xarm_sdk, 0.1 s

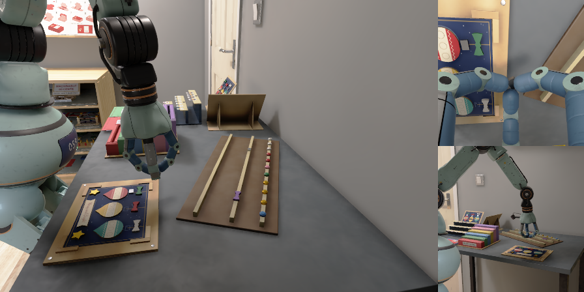R 322 -355 64, 10 0 -99, 89 -45 9, 8, tips 0 -12 133, 11 6 133, -10 5 133. Base. Camera 349 -848 336, 18 90 -40, 98 -19 2
arm.set_servo_cartesian([321.8, -355.4, 63.8, 174.8, -2.7, 63.2])
arm.set_gripper_position(46)
arm.move_thumb(0.0, -11.9, 132.8)
arm.move_index(10.7, 6.2, 132.5)
arm.move_middle(-9.8, 5.5, 132.9)
base.move(0.0, 0.0, 0.0)

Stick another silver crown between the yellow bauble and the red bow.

arm.set_servo_cartesian([288.2, -372.9, 54.5, 175.7, -4.3, 45.7])
arm.set_gripper_position(0)
arm.move_thumb(0.0, -3.9, 126.8)
arm.move_index(0.7, 0.2, 125.0)
arm.move_middle(1.2, -0.5, 124.4)
base.move(-0.2, -0.2, 0.0)
